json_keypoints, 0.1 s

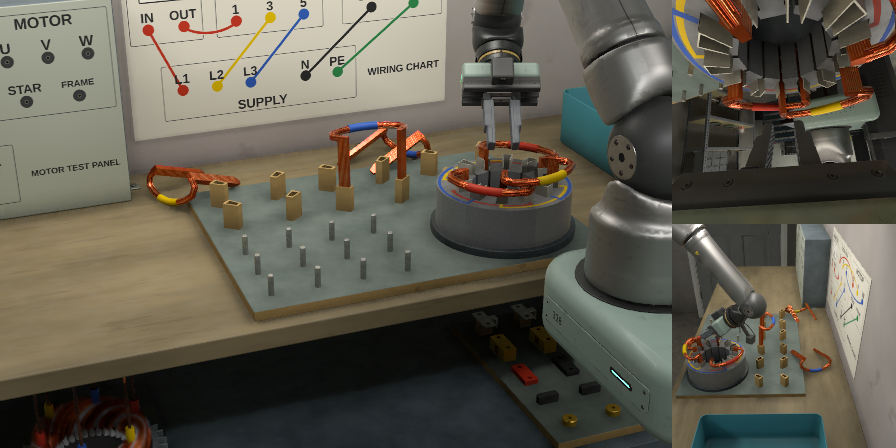R 45 -370 965, 29 75 -60, -93 36 0, 23. Base. Camera 739 982 1532, -28 -86 -42, -95 32 -2
{"arm": {"points": [10.2, -460.0, 1036.9, 64.7, -377.7, 965.4, 24.7, -362.4, 965.3]}, "base": [0.0, 0.0, 0.000]}

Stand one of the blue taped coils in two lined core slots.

{"arm": {"points": [18.6, -478.1, 1051.4, 59.8, -393.9, 973.6, 18.0, -384.5, 973.4]}}
